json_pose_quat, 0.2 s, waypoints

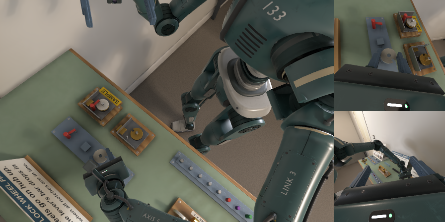R 410 26 438, -10 99 -9, 99 11 9, 110. L 517 211 69, 26 -71 -65, -94 -34 0, 43. Base. Camera 412 350 745, -17 -36 -92, -98 16 12
{"right": {"position": [0.410, 0.026, 0.438], "rotation": [0.477, -0.471, -0.570, -0.475], "gripper": 0.110}, "left": {"position": [0.517, 0.211, 0.069], "rotation": [0.239, 0.743, -0.522, 0.342], "gripper": 0.043}, "base": [0.000, 0.000, 0.000]}

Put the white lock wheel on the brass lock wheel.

{"left": {"position": [0.503, 0.203, 0.072], "rotation": [0.183, 0.816, -0.396, 0.380], "gripper": 0.033}}
